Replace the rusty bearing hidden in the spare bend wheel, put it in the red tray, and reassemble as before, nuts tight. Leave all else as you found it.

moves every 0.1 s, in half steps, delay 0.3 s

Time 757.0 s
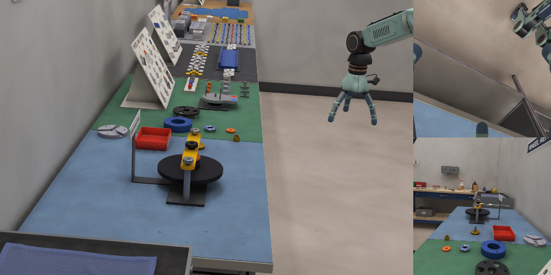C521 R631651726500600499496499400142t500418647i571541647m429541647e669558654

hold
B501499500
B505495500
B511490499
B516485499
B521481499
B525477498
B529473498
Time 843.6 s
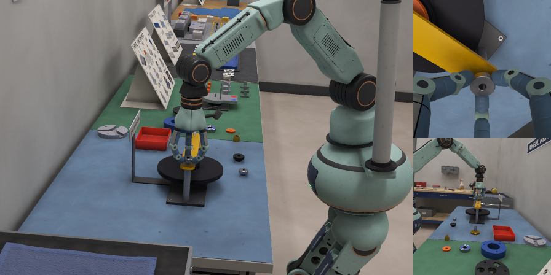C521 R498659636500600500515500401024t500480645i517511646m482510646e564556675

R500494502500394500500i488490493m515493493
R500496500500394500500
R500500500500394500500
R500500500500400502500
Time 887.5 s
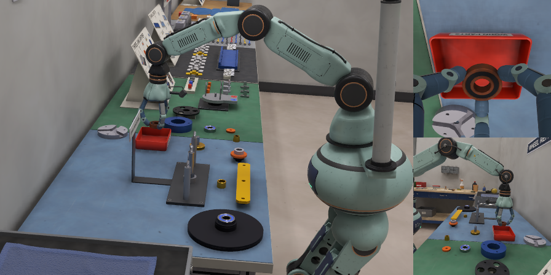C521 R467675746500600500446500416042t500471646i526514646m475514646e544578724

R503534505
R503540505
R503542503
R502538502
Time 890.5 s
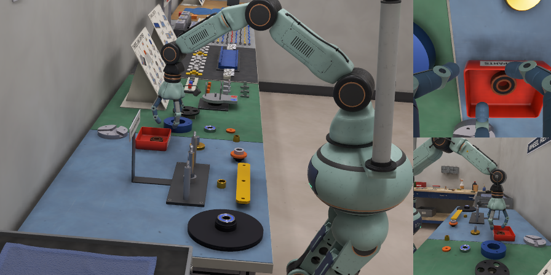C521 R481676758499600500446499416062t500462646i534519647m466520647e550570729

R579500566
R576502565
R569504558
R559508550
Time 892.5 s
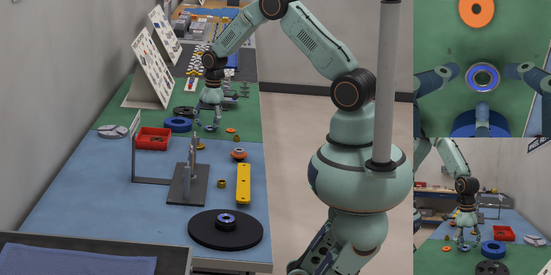C521 R516688787500600500445500416059t500462647i532519647m468519646e563564746

Rt500506500i496498500m504498500
R500502500i496498500m504498500
Rt500502499m502499499
Rt500504498i493496498m506497498
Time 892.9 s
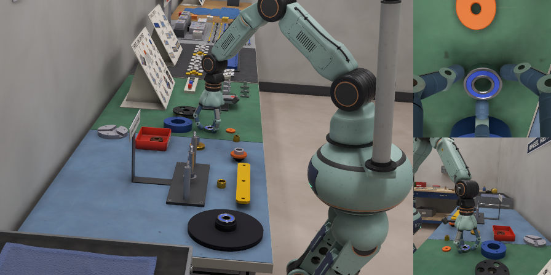C521 R516691787500600500445500416048t500468647i528516647m472516646e562566747

Rt500509497i488493495m510494496
Rt500510496i486492494m513493495
R500496500
R500484500i488493495
R499468496t500509497
R498454482i488492495
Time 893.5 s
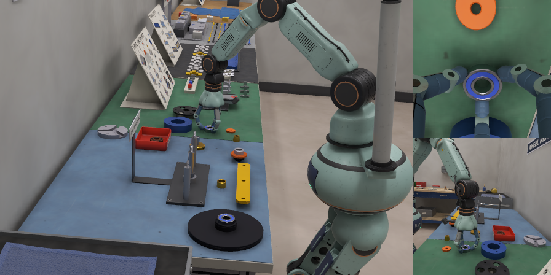C521 R516691787500600500445500416041t500472646i525514646m475514646e562566747

R496444464
R492442438
R489446416
R489450404
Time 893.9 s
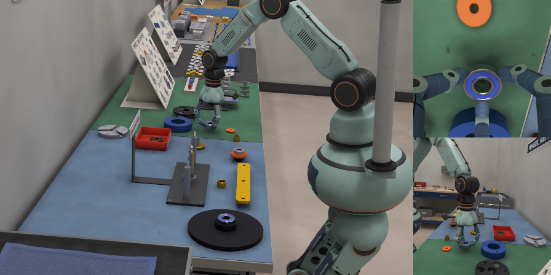C521 R516685785500600500445500416040t500472646i525514646m476514646e564562745

R488456402
R486458401
R485458399
R487458398
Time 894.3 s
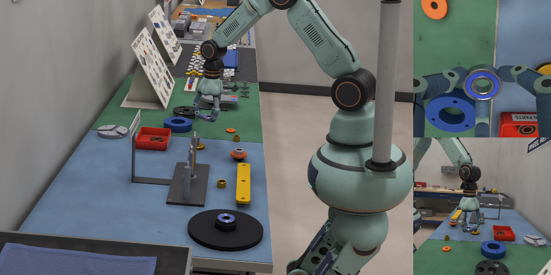C521 R513673769500600501445501416040t500472646i525514646m476514646e568552733

R488458400
R486456401
R488458400i487493495m511493496
R487460398
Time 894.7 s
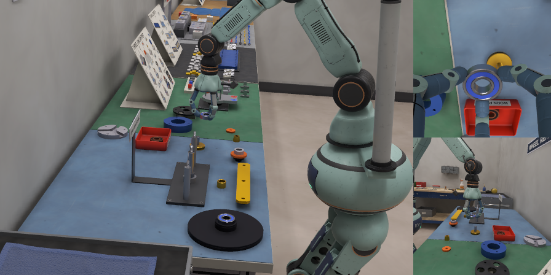C521 R510664747500600501445501416040t500472646i525514646m476514646e572545721

R487462396
R485470397496500501500
R485478397
R486486392
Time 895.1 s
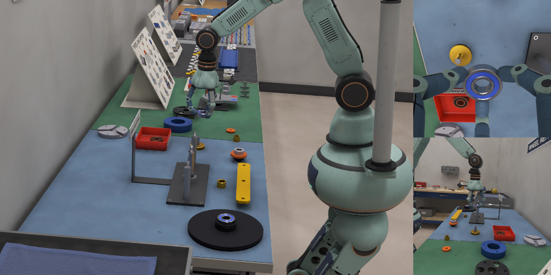C521 R507655725500600501445501416040t500472646i525514646m476514646e577541712

R485492391
R486500392
R486506392
R487512398
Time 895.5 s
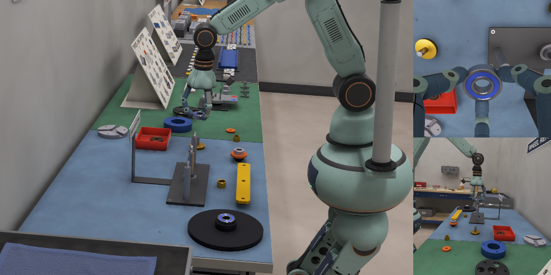C521 R504650703500600500445500416040t500472646i525514646m475514646e578540704

R487516409
R489522425
R491530441
R494536466i488492494
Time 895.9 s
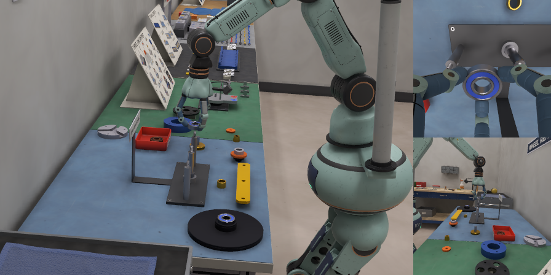C521 R501651680500600501445501416040t500472646i525514646m475514646e574543696

R499538486
R501530496
R500518500
R500508500
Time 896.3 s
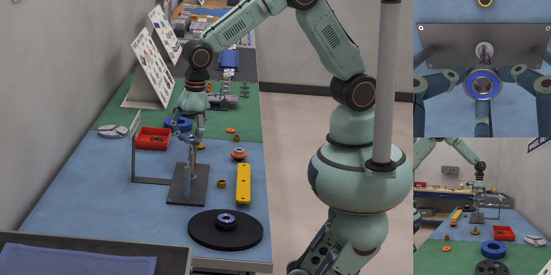C521 R499657667500600500445500416040t500472646i525514646m475514646e569548690

hold
hold
R500500502
R502502502
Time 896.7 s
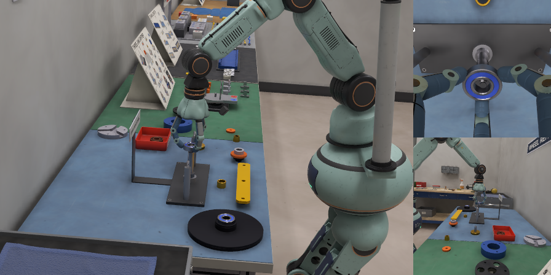C521 R499662666500600500445500416040t500472646i525514646m475514646e567549689

R504504499
R502508500
R500510500
R500510500
R500510500
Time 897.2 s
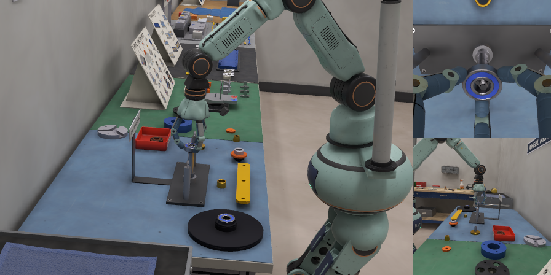C521 R500662666500600500445500416040t500472646i525514646m475514646e567549689

R500512500i489492495m512493495
R500512500
R500510500
R500510500
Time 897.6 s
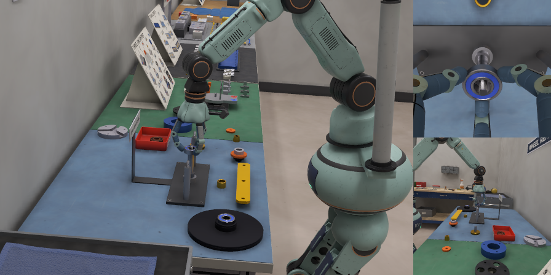C521 R500665666500600500445500416040t500472646i525514645m475514646e566550689

R500510500
R500512500
R500512500
R500510500
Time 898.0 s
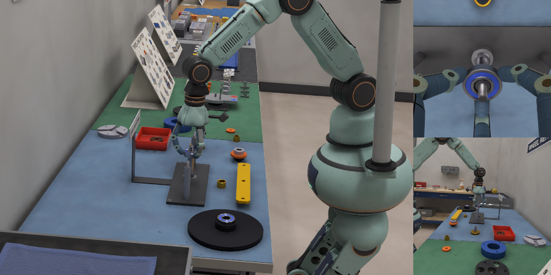C521 R500667666500600500445500416040t500472646i525514645m476514646e565551688

R500510500
R500510500
R500510500
R500512500
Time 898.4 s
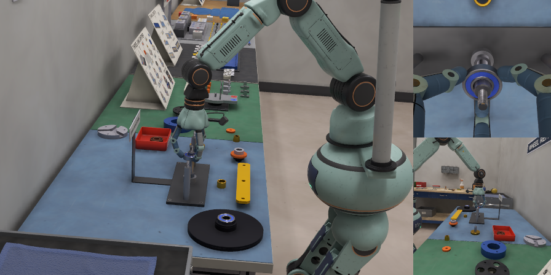C521 R500670666500600500445500416040t500472646i525514645m476514646e564552688

R500512500
R500512502
R502510502
R502510500
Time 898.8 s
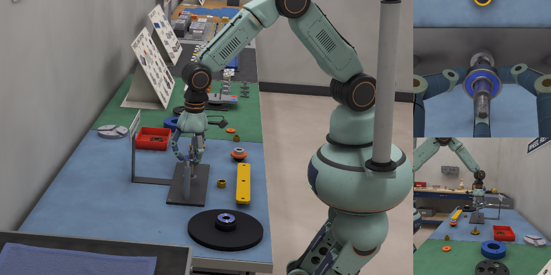C521 R500672666500600500445500416040t500472646i525514645m476514646e563553688

R500510500
R500512500
R500512500
R500510500
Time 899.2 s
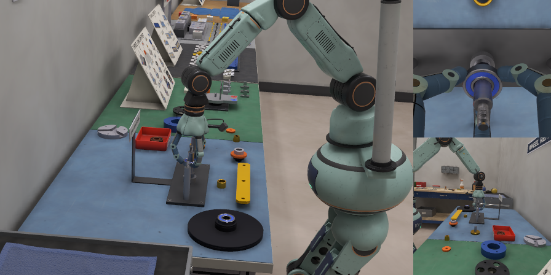C521 R500675666500600500445500416040t500472646i525514646m476514646e562554687

R500510500
R500510500
R500510500
R500510500
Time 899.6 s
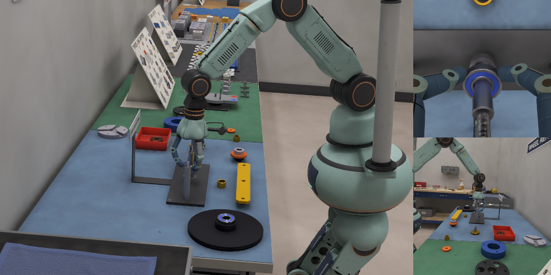C521 R500677666500600500445500416040t500472646i525514646m476514645e561555687

R500512500
R500510500
R500506500
Rm510492495
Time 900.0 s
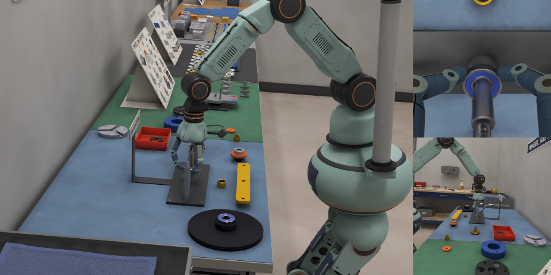C521 R500680666500600500445500416040t500472646i525514646m476514645e559557687

hold
hold
R500500500t500505499i494496498m505496498
R500498500t500501500i500500501m500500501
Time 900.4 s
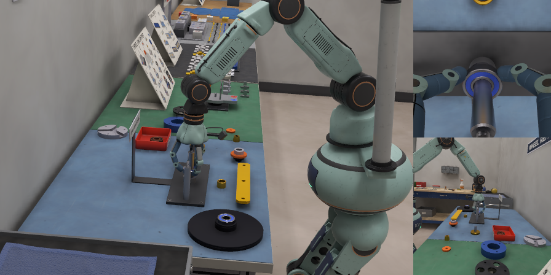C521 R500681666500600500445500416040t500472646i525513645m476514645e559557686

Rt500498500i502501500m498501500
Rt500496500i503502500m497502500
Rt500492500i506504500m494504500
Rt500493500m494504500
Rm495503501
hold
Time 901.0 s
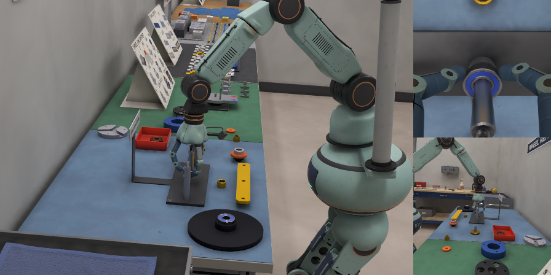C521 R500681666500600500445500416045t500469646i527515646m474515646e559557687

R500490500i501501500
R500478500
R502460500
R500444500
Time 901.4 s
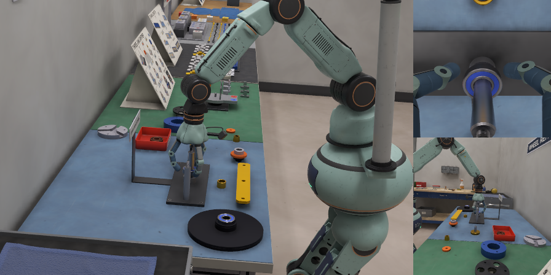C521 R500681666500600500445500416059t500462646i532518646m468519646e559557687

R500430502
R500420500i499500500m501499500
R504424499t500504500i496498500m504497500
R506436501
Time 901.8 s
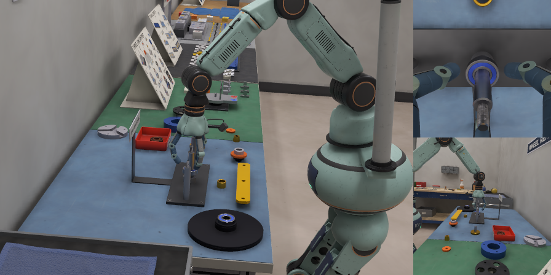C521 R500673666500600500445500416059t500462646i533519646m467519647e563553688

R520456499t500504500i496498500m505498500
R540478497t500504500i496498500m504498500
R559500497t500504500i496498500
R573520496i496498499m504498498
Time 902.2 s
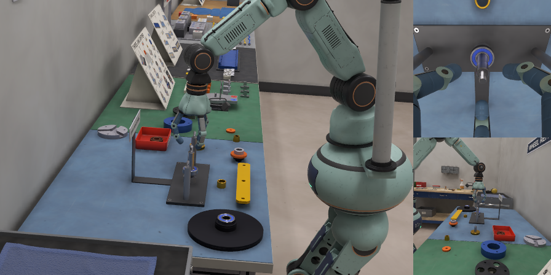C521 R500657666499600500445499416053t500465646i530517646m470517647e570547690

R577540495t500499500i501500500m501500500
R571554496t500504499i495497499m506497499
R553566498500500498500t500500501i500500501m499500500
R529572500t500504499i495497499m504497499
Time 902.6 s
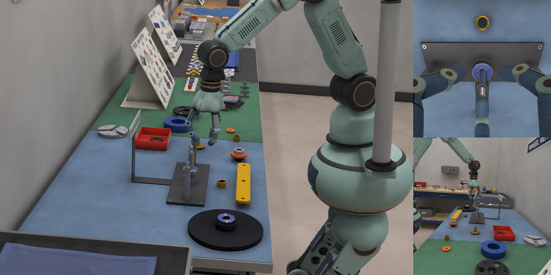C521 R512656665499600500445500416044t500470646i526515646m474515646e578541691

R512568499t500499501i502501501m497501501
R504558499
R500542500m497502501
R500530500
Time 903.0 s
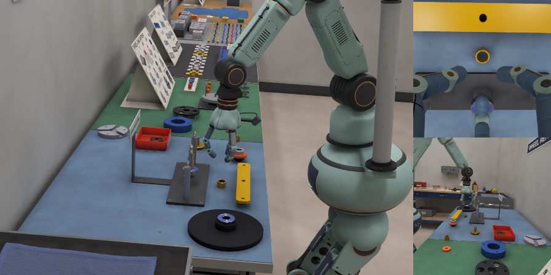C521 R524670665500600500445500416039t500471646i524514646m477513646e577542689

R500516500
R500506500
hold
hold
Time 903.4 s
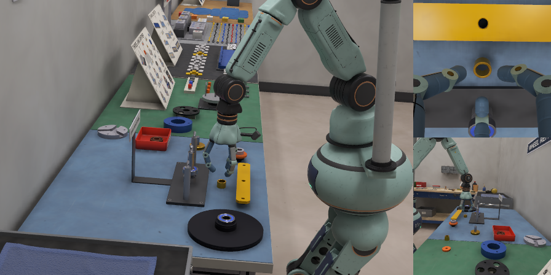C521 R524680665500600500445500416043t500470647i525515647m475514647e571547687

R500512500t500501500i499499500m501500500
R498522500
R498530500
R498532500
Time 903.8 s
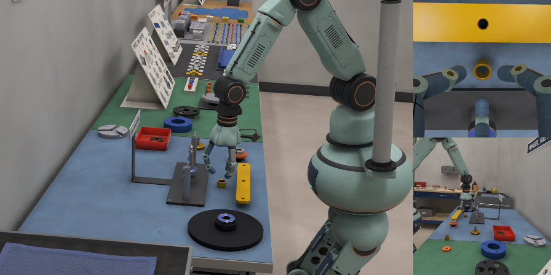C521 R524681665500600500445500416043t500470647i525515647m474515647e571547687

R498530500
R498522500t500506500i495498500m505497500
R500514500m509495500
R500508500t500506500i495497500m504497500
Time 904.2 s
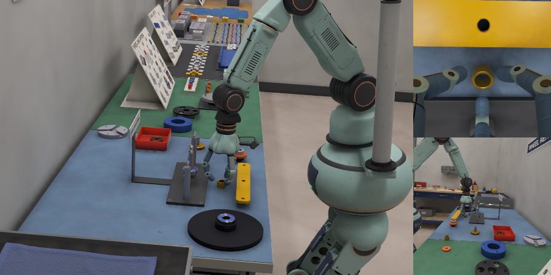C521 R524687665500600500445500416041t500471647i525514647m475515646e567550685

Rt500506500i495497500m504497500
Rt500501500i499499500m501499500
Rt500504498i495497498m506497498
Rt500507496i491495495m510494495
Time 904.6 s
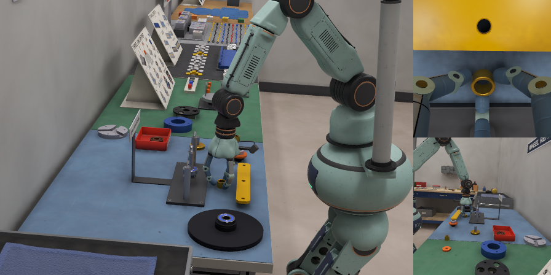C521 R524690665500600500445500416028t500478647i520512647m481511647e565553684

Rt500506497i492495496m508495496
Rt500506498i492495496m508495496
R500498500t500507498i491495496m509495496
R500486500t500507497m510495496
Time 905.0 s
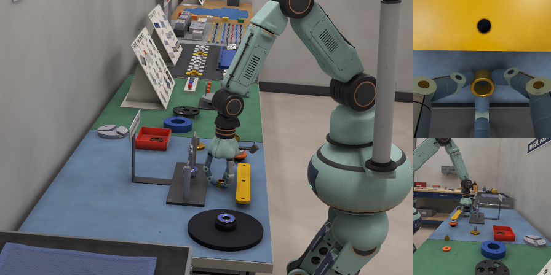C521 R524690665500600500445500416023t500481646i517510646m483509646e565553684

R500470500i491494496
R502448500t500507497m510495495
R502434500m511495495
R500420500i490494495
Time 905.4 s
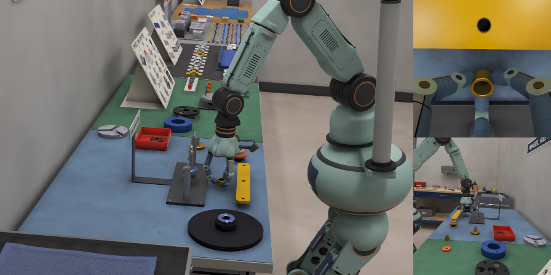C521 R524688665500600500445500416023t500481646i517510646m483509646e565552684

R496416501t500509496i489493494m512494494
R480416501i488493494
R460426503m513493494
R439438504
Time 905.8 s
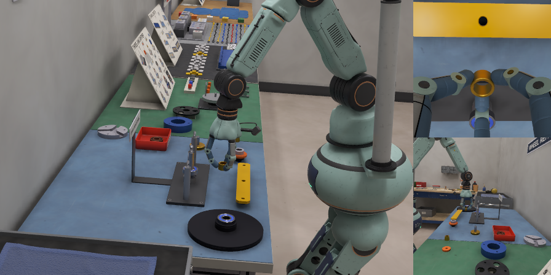C521 R524673665500600500445500416023t500481646i517510646m484509646e574545688

R429450504
R431462505
R437470504
R449490503
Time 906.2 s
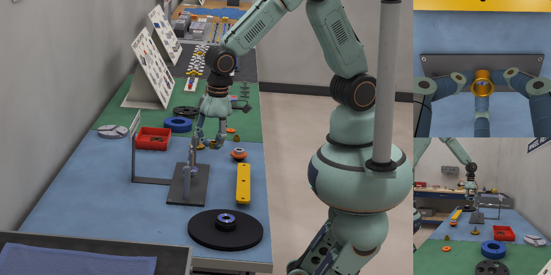C521 R514658665500600500445500416022t500481646i517510646m484509646e579541691

R460510503
R476528501
R490538500
R498532500
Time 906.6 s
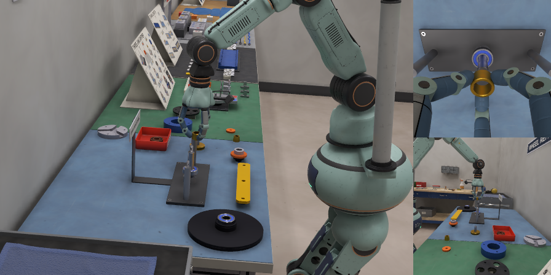C521 R502653666501600500445500416022t500481646i517510646m484509646e573545691

R500522500
R502510500
hold
R500500500
